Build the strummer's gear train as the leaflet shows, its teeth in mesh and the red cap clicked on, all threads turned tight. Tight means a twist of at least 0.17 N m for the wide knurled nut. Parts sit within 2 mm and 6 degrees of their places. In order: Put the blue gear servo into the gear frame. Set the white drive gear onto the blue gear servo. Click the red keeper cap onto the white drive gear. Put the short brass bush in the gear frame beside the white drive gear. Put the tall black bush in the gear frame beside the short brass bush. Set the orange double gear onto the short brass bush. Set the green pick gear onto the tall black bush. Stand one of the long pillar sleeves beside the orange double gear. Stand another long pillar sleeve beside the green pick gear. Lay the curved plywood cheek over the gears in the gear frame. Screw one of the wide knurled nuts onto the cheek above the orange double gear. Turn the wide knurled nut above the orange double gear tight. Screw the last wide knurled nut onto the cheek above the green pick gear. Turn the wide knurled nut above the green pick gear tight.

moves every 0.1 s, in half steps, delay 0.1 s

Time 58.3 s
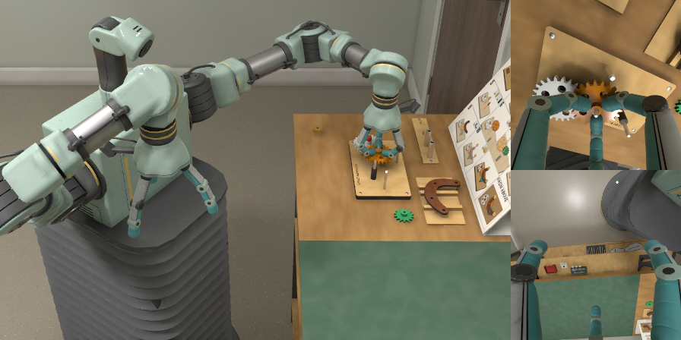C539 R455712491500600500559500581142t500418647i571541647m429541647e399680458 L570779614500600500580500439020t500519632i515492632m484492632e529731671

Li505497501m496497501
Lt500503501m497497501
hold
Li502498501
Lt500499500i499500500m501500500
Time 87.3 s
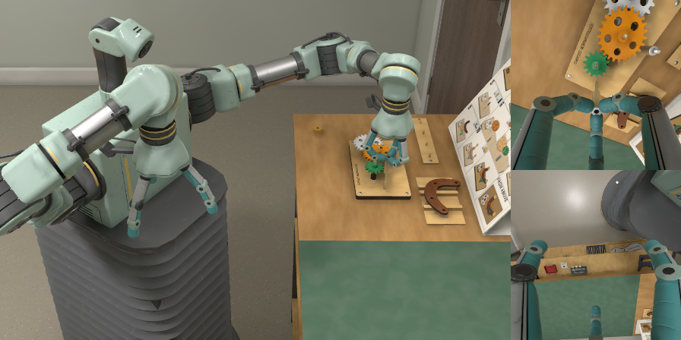C539 R455712491500600500559500581142t500418647i571541647m429541647e399680458 L571765589500600500554500584009t500513631i510495632m489495632e541728649

L497486499
L497480499
hold
hold
hold
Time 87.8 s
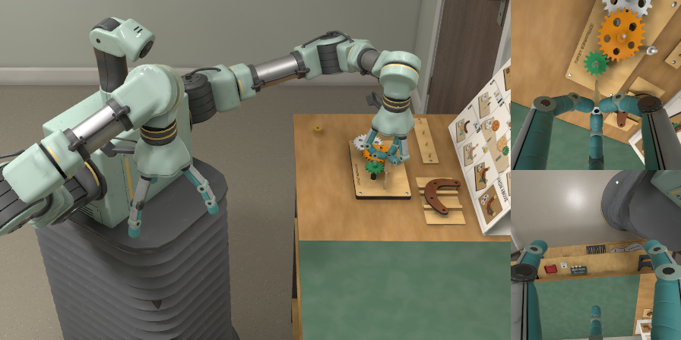C539 R455712491500600500559500581142t500418647i571541647m429541647e399680459 L571763589500600500554500584009t500513632i510495632m489495632e541727649

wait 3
L498496501
hold
L498502501
L498506501
L498510501
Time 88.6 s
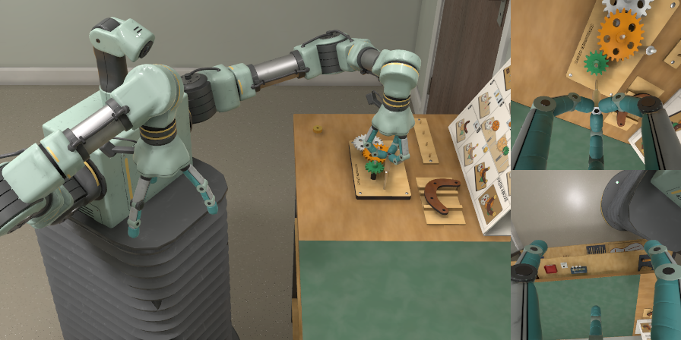C539 R455712491500600500559500581142t500418647i571541647m429541647e399680459 L571764589500600500554500584009t500513632i510495632m489495632e541727649

L500510500
L498506501
L496502501
L494500502
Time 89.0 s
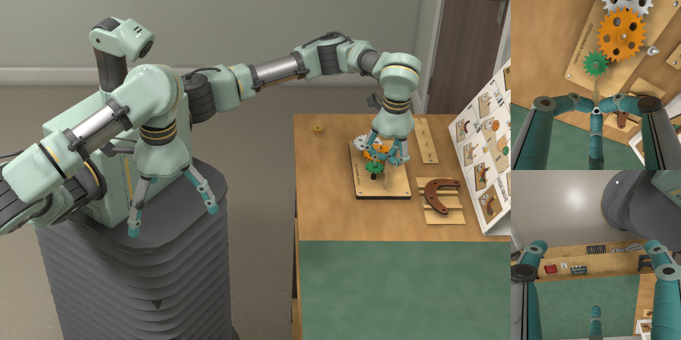C539 R455712491500600500559500581142t500418647i571541647m429541647e399680459 L572765589500600500554500584009t500513632i510495632m489495632e541728649

hold
L496502501
L497502499
Lt500495496m506504496
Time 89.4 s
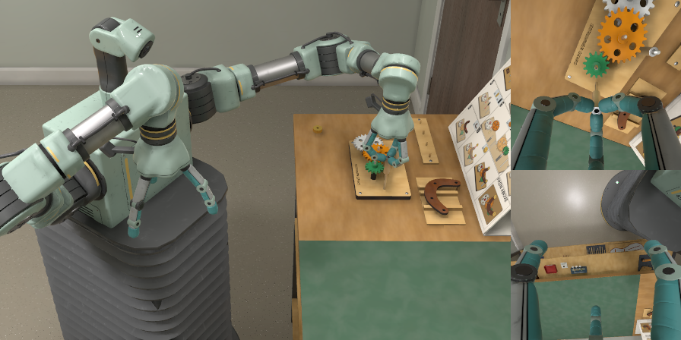C539 R455712491500600500559500581142t500418647i571541647m429541647e399680458 L571766590500600500554500584009t500513632i510495632m489495632e541728649

hold
hold
L497510499
L497526499
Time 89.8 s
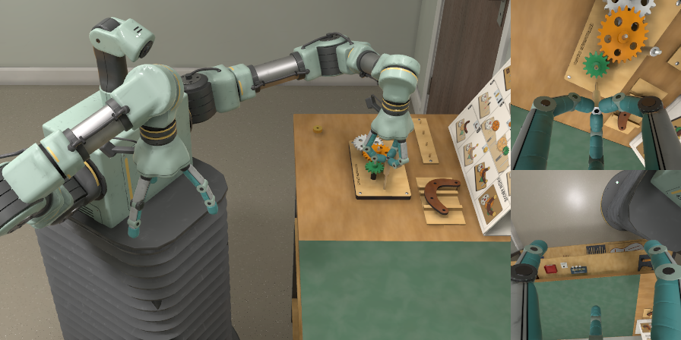C539 R455712491500600500559500581142t500418647i571541647m429541647e399680459 L571766590500600500554500584009t500513631i510495632m489495632e541729649

L497540499
L497546499
L498546501
L497542499
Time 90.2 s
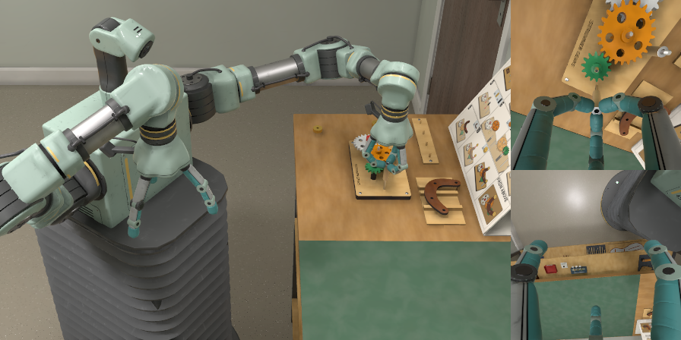C539 R455712491500600500559500581142t500418647i571541647m429541647e399680459 L571773589500600500554500584009t500513631i510495632m489495632e541733650

L497532499
L497522499t500496498i495503497m504503498
L497512499t500499499i498501499m502501499
Lt500501500i501500500m499500500
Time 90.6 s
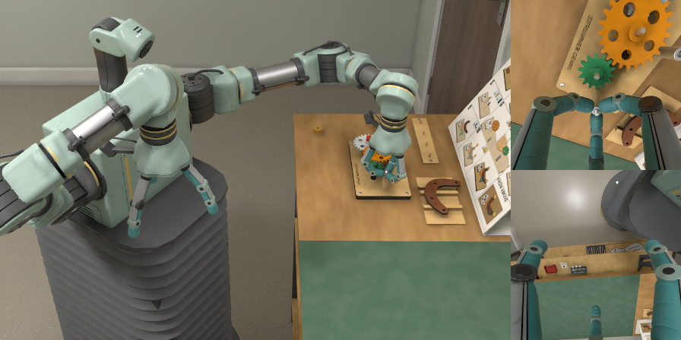C539 R455712491500600500559500581142t500418647i571541647m429541647e399680459 L571778589500600500554500584009t500513631i510495632m489495632e541735651

Lt500502500i502499500m498499500
Lt500503500i503498500m497498500
Lt500504500i503498500m497498500
Li503498500m497498500
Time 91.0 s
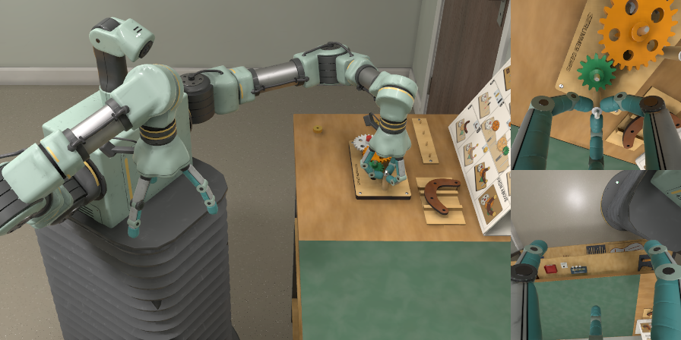C539 R455712491500600500559500581142t500418647i571541647m429541647e399680458 L571779589500600500554500584015t500516632i513493632m486493632e541736651

Lt500501500i503498500m498498500
hold
Lt500500501
hold
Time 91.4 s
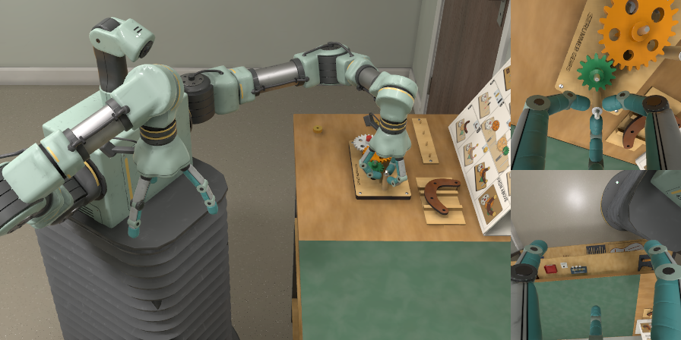C539 R455712491500600500559500581142t500418647i571541647m429541647e399680459 L571779589500600500554500584021t500519632i516491632m484491632e541736651

hold
L498476501
L500456500t500504500i503498500m496498500
L508436497500508500500t500512500i511493500m489493500
L517432493500518500500i510494500
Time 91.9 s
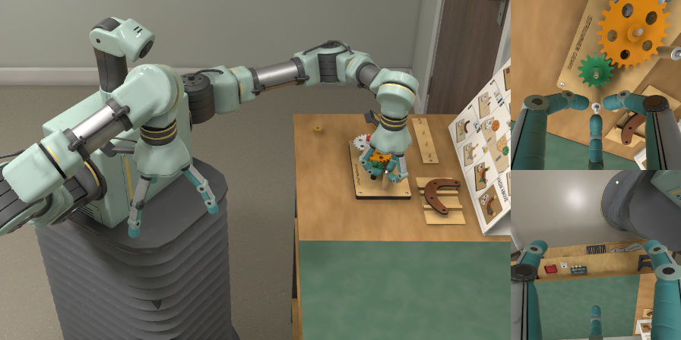C539 R455712491500600500559500581142t500418647i571541647m429541647e399680459 L572774589500600500555500584030t500524633i520489632m480489632e541733650

L535452488500544500500
L549480484500566500500
L564508481502586499500t500501500
L572524478501592497500
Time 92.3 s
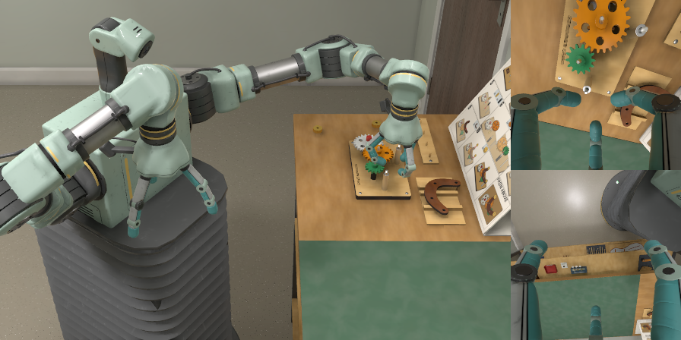C539 R455712491500600500559500581142t500418647i571541647m429541647e399680459 L579769587499600500576501564046t500531633i527485632m473484632e542728645

L576532477499596498500
L576534477499596498500
L569536480499590498500
L556538484501578497500
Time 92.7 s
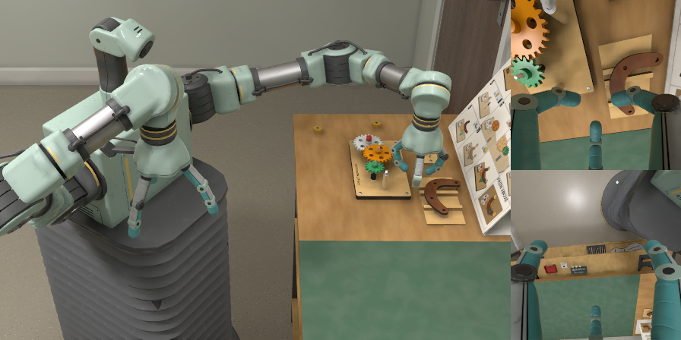C539 R455712491500600500559500581142t500418647i571541647m429541647e399680459 L591775584499600500598501518046t500531633i527485632m473484632e545727636

L538540489501552497500
L522540493
L509530496499510498500
hold
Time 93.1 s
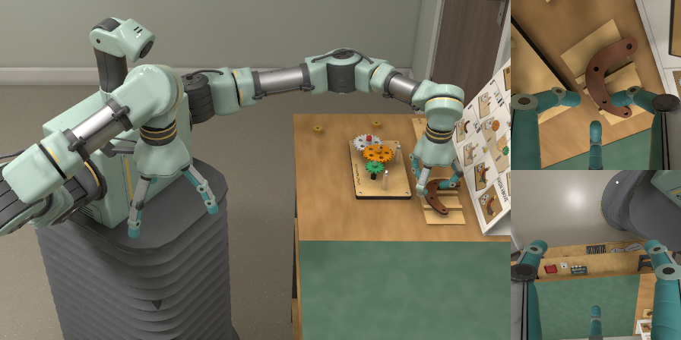C539 R455712491500600500559500581142t500418647i571541647m429541647e399680459 L596782582500600500600500496046t500531633i527485632m473484632e546730631

hold
hold
L498496501500500500500
hold
hold
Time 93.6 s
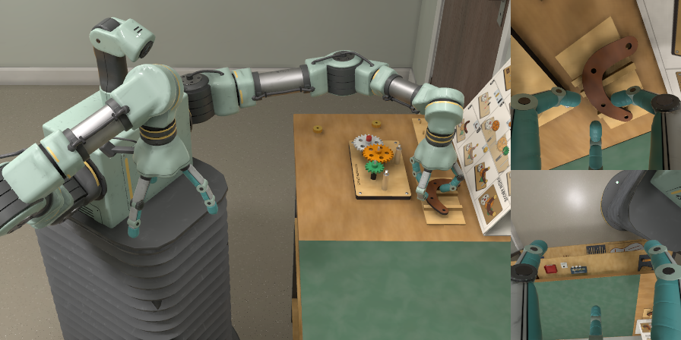C539 R455712491500600500559500581142t500418647i571541647m429541647e399680459 L597782582500600500600500495046t500531633i527485632m473484632e546730631

hold
L496508501
L496520501t500497500i496502500m503502500
L496530501m504502500
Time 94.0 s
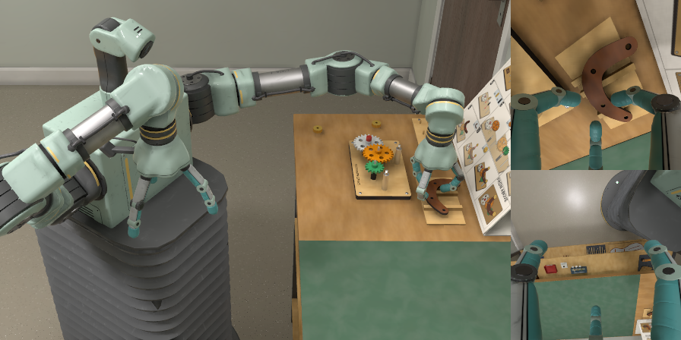C539 R455712491500600500559500581142t500418647i571541647m429541647e399680459 L597784582500600500600500495045t500530633i526485632m474485632e546731631

L497530502t500496500i496502500m504502500
L496520501t500494500i496502500m504502500
Li496502500m504503500
L497502499t500501500i500500501m504503500
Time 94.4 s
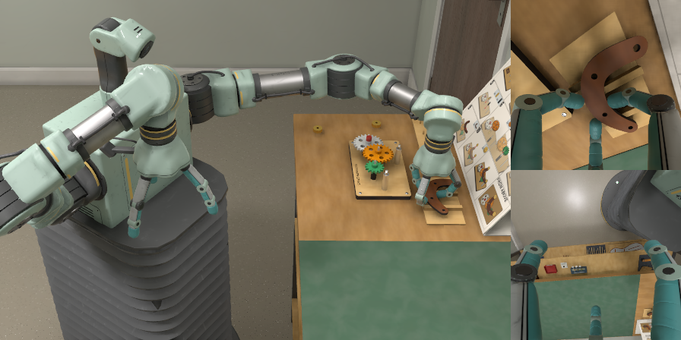C539 R455712491500600500559500581142t500418647i571541647m429541647e399680459 L597787583500600500600500495034t500525633i522487632m478487632e546733632

Lt500500499i499501500m501501499
Lt500497498i496502498m503502498
Lt500495497i494503497m504503497
hold
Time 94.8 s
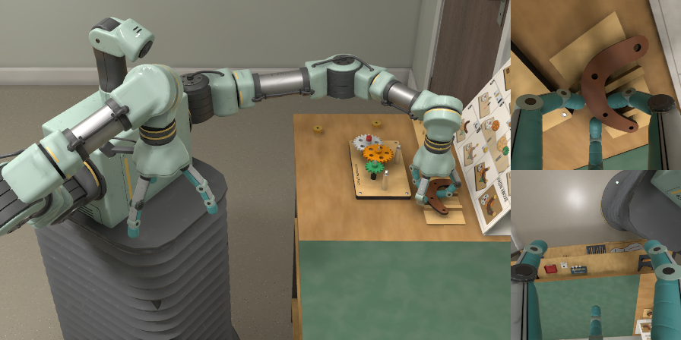C539 R455712491500600500559500581142t500418647i571541647m429541647e399680458 L597788583500600500600500495033t500525632i521487631m480488631e546733632

Lt500495498i495504498
hold
Li495505499
hold
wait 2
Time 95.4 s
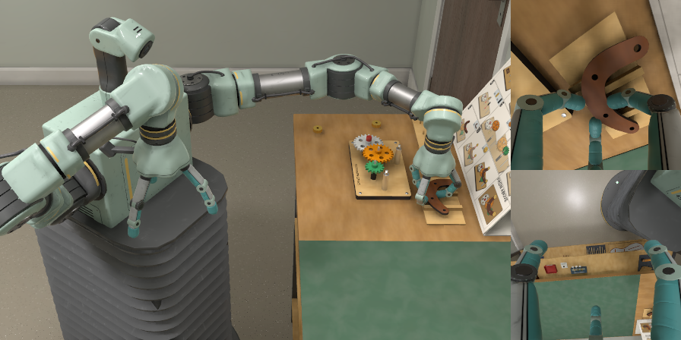C539 R455712491500600500559500581142t500418647i571541647m429541647e399680459 L597787583500600500600500495032t500525632i520487631m481488631e546733632

hold
L496480501
L491456504
L472432516i496506497m503504498
L447420533t500497499i498504498m500503500
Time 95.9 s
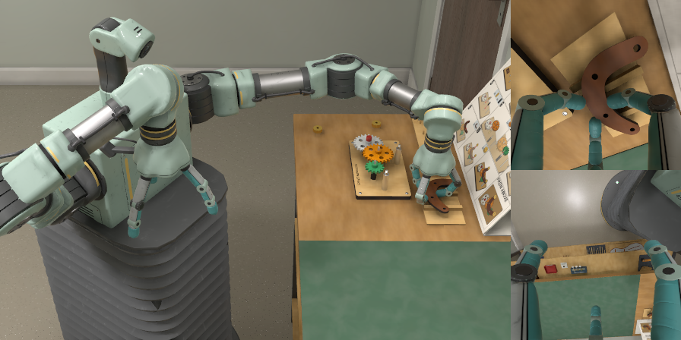C539 R455712491500600500559500581142t500418647i571541647m429541647e399680459 L596785583500600500600500495032t500525632i520488632m481488631e546731633

L418424553502498499500
L398436567503496501500i498504498m500502500
L386446574t500496498i498505497m502502499
L383452577503496501500t500495498i497505497m502503498
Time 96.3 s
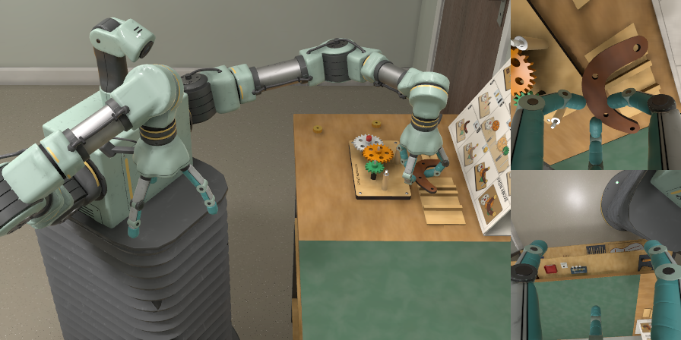C539 R455712491500600500559500581142t500418647i571541647m429541647e399680459 L584773590501600500600499496032t500526632i520488632m480488632e541726648

L388460573503496501500i496506497m503504498
L398472567
L426498548
L456520527m502503499
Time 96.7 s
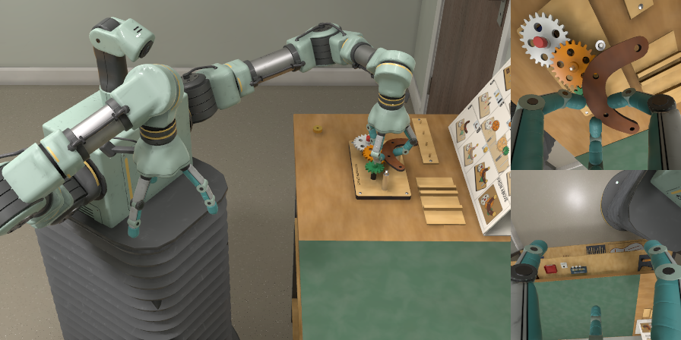C539 R455712491500600500559500581142t500418647i571541647m429541647e399680458 L567768601501600501600499498032t500526632i520488632m481489631e534726662

L481526511
Lt500497499i498504498m499502500
hold
hold
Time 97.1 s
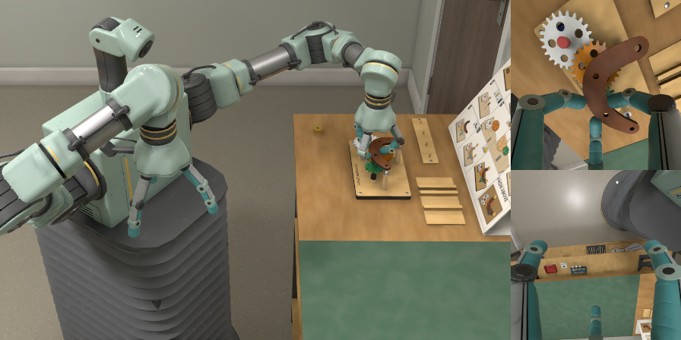C539 R455712491500600500559500581142t500418647i571541647m429541647e399680458 L564771604500600502600500498032t500526633i520489632m480489632e533728664

Lt500495498
hold
L497498499500498500500
L500500500501496497500
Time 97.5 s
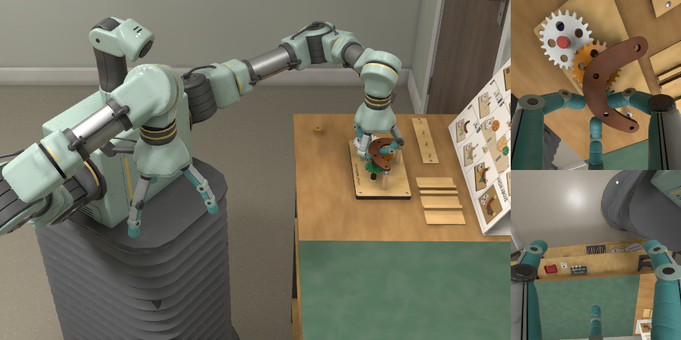C539 R455712491500600500559500581142t500418647i571541647m429541647e399680459 L564771604500600502600500498032t500526633i520488632m480489632e533728664

hold
L498500501499498496500
L498500501m500503499
L497504499
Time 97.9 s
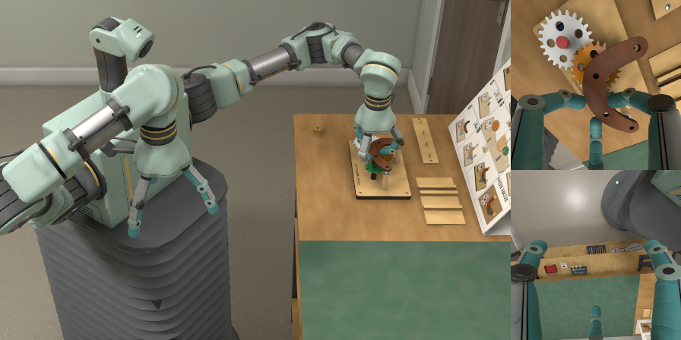C539 R455712491500600500559500581142t500418647i571541647m429541647e399680459 L564772604502600502600498500032t500526633i520488632m480489632e533729665

L497506499i497504497
L497510499m501503499
L497510499i497505497
L497510499
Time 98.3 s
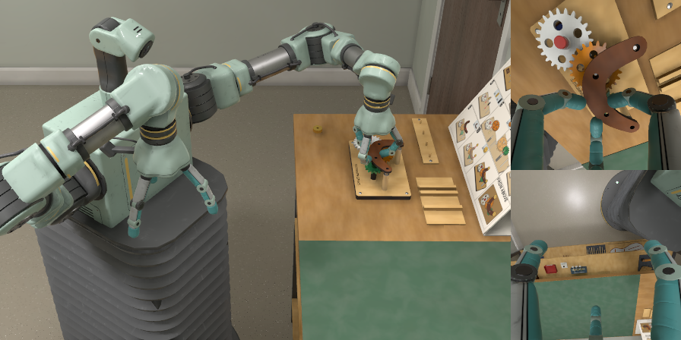C539 R455712491500600500559500581142t500418647i571541647m429541647e399680458 L564774604502600502600498500032t500526633i520488632m480489632e533729665

L497510499
L497512499
L497510499
hold
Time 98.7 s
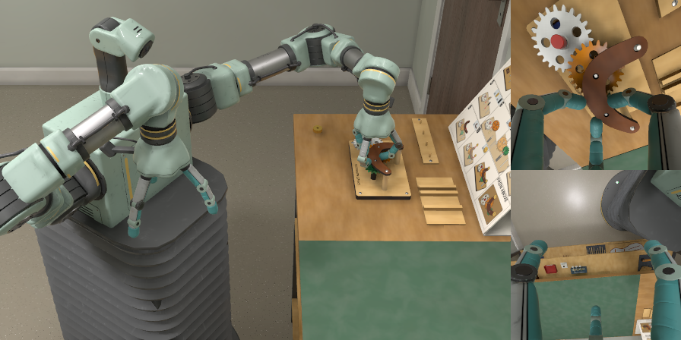C539 R455712491500600500559500581142t500418647i571541647m429541647e399680458 L564776604502600502600498500032t500526633i520488632m480489632e533730665

hold
Lt500495497
hold
hold
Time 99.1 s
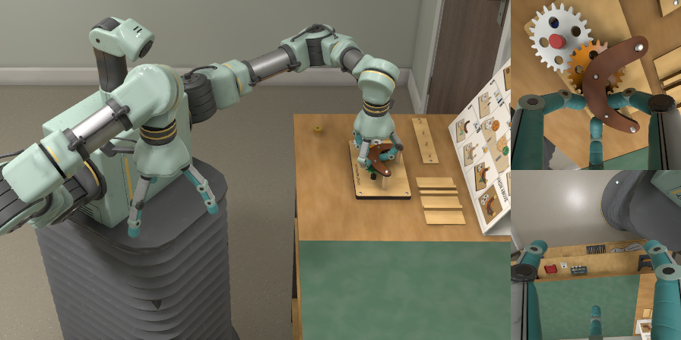C539 R455712491500600500559500581142t500418647i571541647m429541647e399680458 L564776604502600502600498500032t500526632i520488632m480489632e533731665

hold
Lt500496498i498504498m501502499
Lt500499500i499501500m500501500
Lt500501500i501500500m499500500
Lt500502500i502499500m498499500
Lt500503500i503498500m497498500
Li503498500m497499500
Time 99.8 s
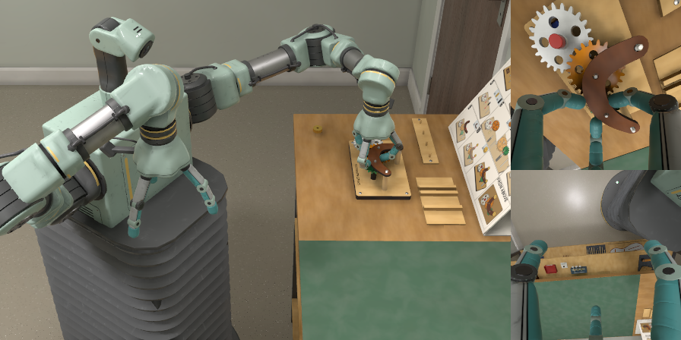C539 R455712491500600500559500581142t500418647i571541647m429541647e399680458 L564776604502600502600498500036t500528632i522487632m478488632e533731665

Lm497499500
Li502499500m498499500
hold
Lt500499500
L497492499i498501501m502500501
L498476501t500496500
L498456504500498500500t500497499i498501499m502501499
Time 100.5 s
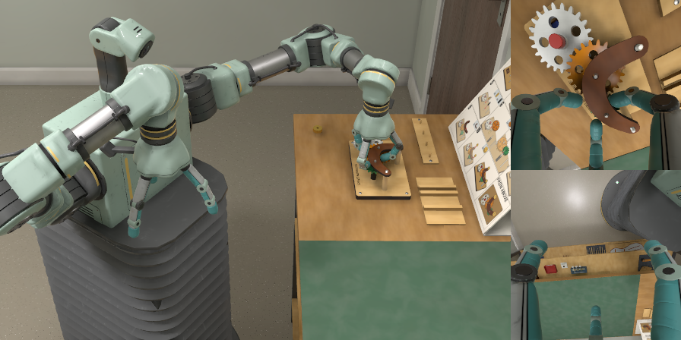C539 R455712491500600500559500581142t500418647i571541647m429541647e399680458 L564776604502600502600498500040t500529633i524486633m476486633e533730665

L502444521500486500500t500498500i499501500m501501500
L505444540500472500500t500499500i497502499m503502499
L511466567500454500500t500501500i500500501m500500501
L516492588500440500500t500500501
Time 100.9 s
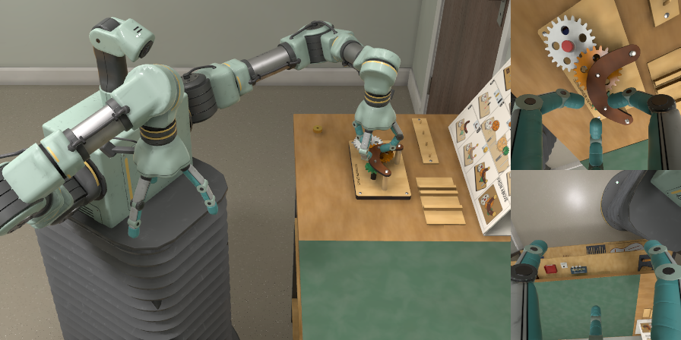C539 R455712491500600500559500581142t500418647i571541647m429541647e399680458 L565769607502600502600498508034t500526632i521488632m478488632e531728667

L519512603498430501500
L521522609498426501500t500499500
L521524609498424501500
L521524609500426500500
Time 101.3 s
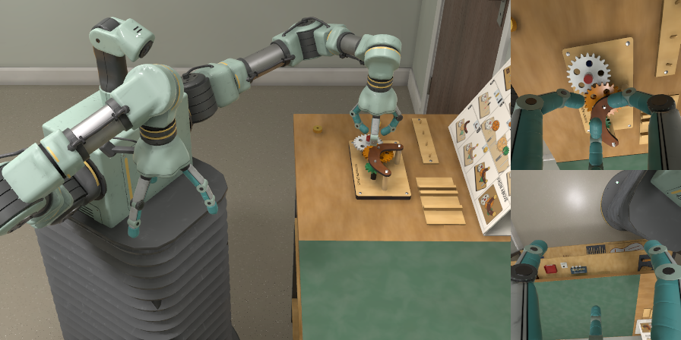C539 R455712491500600500559500581142t500418647i571541647m429541647e399680458 L568770623501600501590499544036t500526633i522487633m478487633e525732676

L521524609500426500500
L521524609500426500500
L521524609500424500500
L522524608500426500500
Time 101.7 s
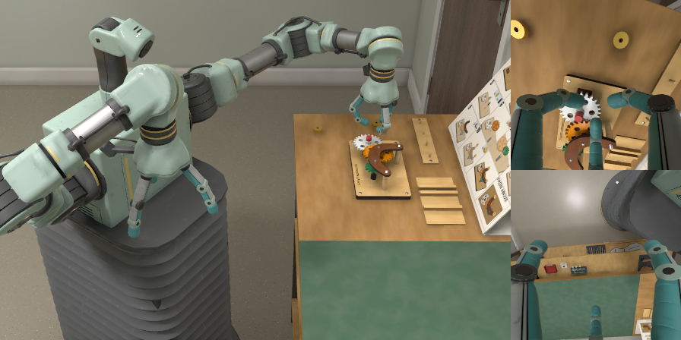C539 R455712491500600500559500581142t500418647i571541647m429541647e399680458 L571775640500600501565500576035t500526633i522487633m478487633e518735683

L518524599499430498500
L517528585499436498500
L510534561499456498500
L506538537
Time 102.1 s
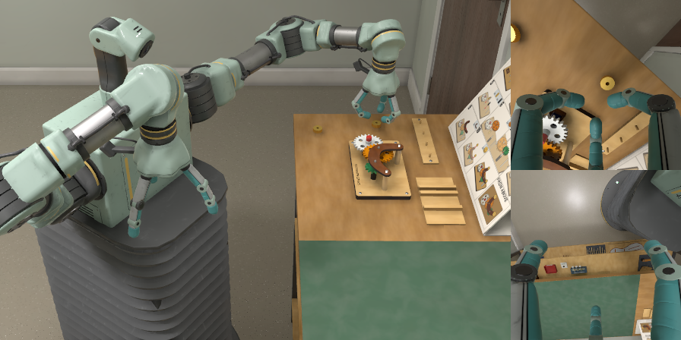C539 R455712491500600500559500581142t500418647i571541647m429541647e399680458 L575779656500600500532500595035t500526633i522487633m478487633e513737687

L501530519
L500516507502498499500
hold
L497498499
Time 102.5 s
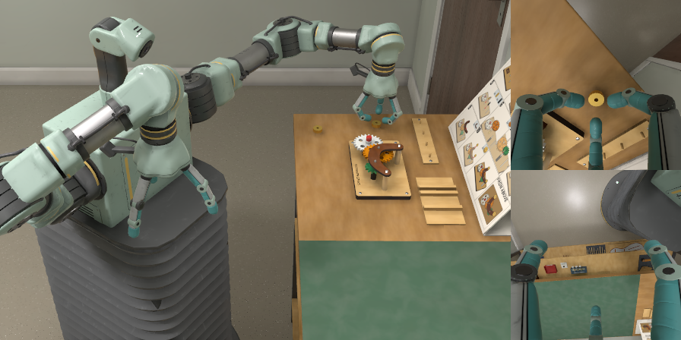C539 R455712491500600500559500581142t500418647i571541647m429541647e399680458 L575784659500600500526500597035t500526633i522487633m478487633e512738688

hold
hold
L496508501
L494520499t500496500i496502500m504502500
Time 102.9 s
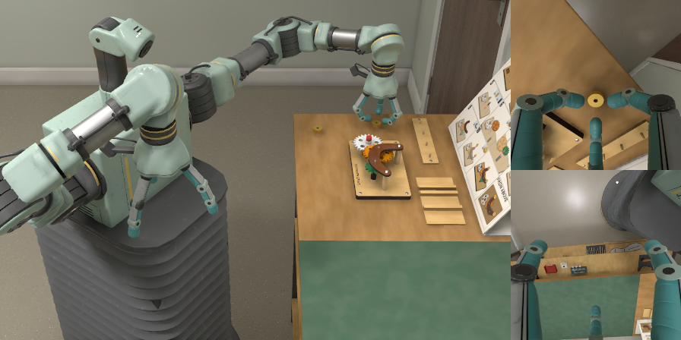C539 R455712491500600500559500581142t500418647i571541647m429541647e399680458 L575784659500600500526500597035t500526633i522487633m478487633e512738688

L494528499t500495500i495503500m505503500
L497528499
L497518499t500497500i495503499m505503499
Lt500497500i495503500m505503500
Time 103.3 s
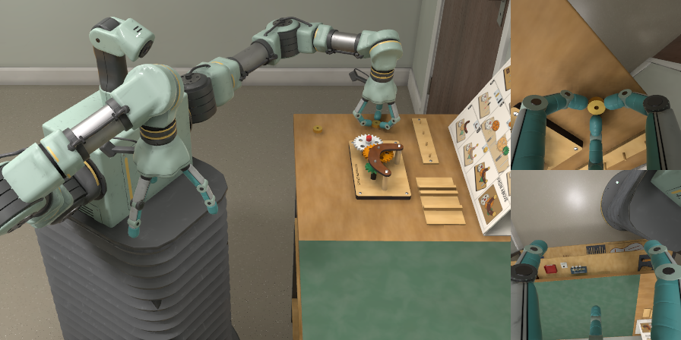C539 R455712491500600500559500581142t500418647i571541647m429541647e399680458 L575789659500600500526500597024t500521633i517490633m483490633e512738689

L497500499t500497500m505503500
Lt500500499i499501499m501501499
Lt500498498i495502496m505502496
Lt500495496i492504494m508504494
Li492505494m509504494
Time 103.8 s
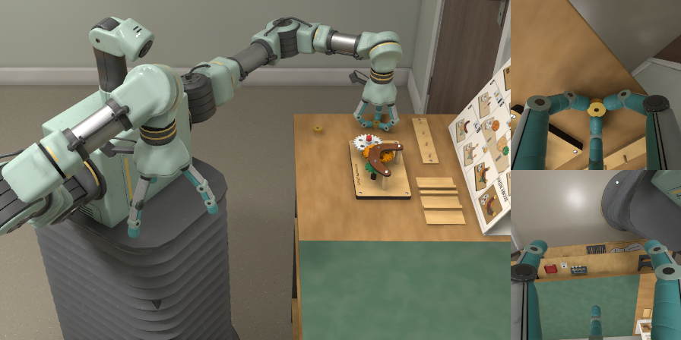C539 R455712491500600500559500581142t500418647i571541647m429541647e399680458 L575790659500600500526500597020t500520632i515492632m485492632e512738689

Lt500495497i492504495
L497496499m508504495
hold
L498486497
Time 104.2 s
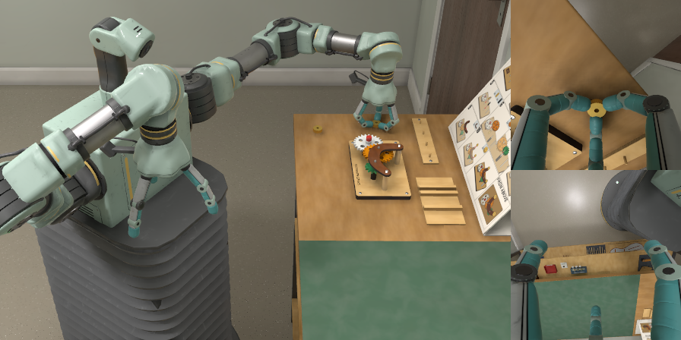C539 R455712491500600500559500581142t500418647i571541647m429541647e399680458 L575790659500600500526500597019t500519631i515492632m485492632e512738689

L498466494
L501446480500486500500
L504436459500464500500
L507438432500438500500
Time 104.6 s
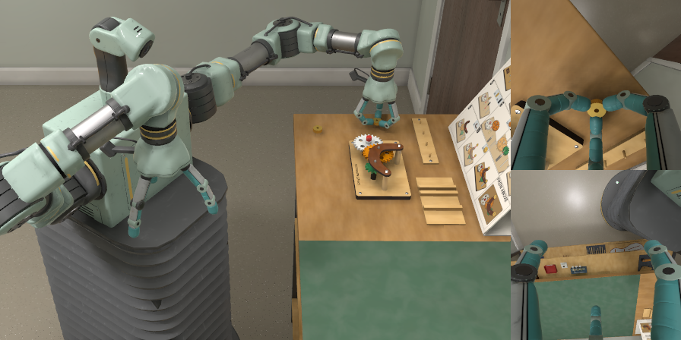C539 R455712491500600500559500581142t500418647i571541647m429541647e399680458 L575785658500600500523500597019t500519631i515492632m485492632e513737688

L512446407500418500500
L514452392500406500500
L516456383500400500500e562476434
L516458381500398500500e561474430
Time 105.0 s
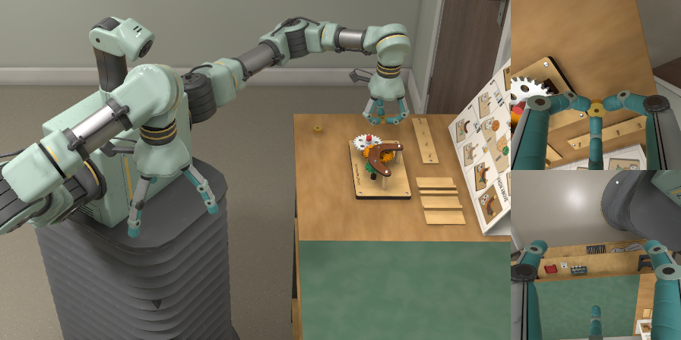C539 R455712491500600500559500581142t500418647i571541647m429541647e399680458 L578777644500600500480500598019t500519631i515492632m485492632e522735680

L516458381500396500500e563470421
L516462383500398500500
L514464392500404500500
L510478411499420498500
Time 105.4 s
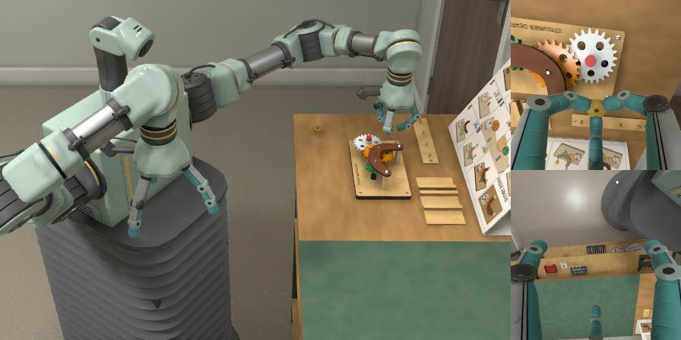C539 R455712491500600500559500581142t500418647i571541647m429541647e399680458 L581771625500600501431500573019t500519631i515492632m485492632e531731668

L506498438497446499500
L503510464497468499500
L499510484
hold
